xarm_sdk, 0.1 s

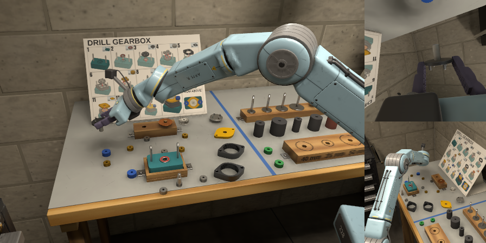R 841 -162 119, 85 11 -52, -13 99 0, 45. Base. Camera 505 486 506, 15 -85 -50, -98 -18 1
arm.set_servo_cartesian([840.9, -161.7, 118.8, -179.7, 58.4, -172.4])
arm.set_gripper_position(537)
base.move(0.0, 0.0, 0.0)

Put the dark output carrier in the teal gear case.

arm.set_servo_cartesian([790.8, -151.9, 136.4, -180.7, 58.5, -159.7])
arm.set_gripper_position(424)
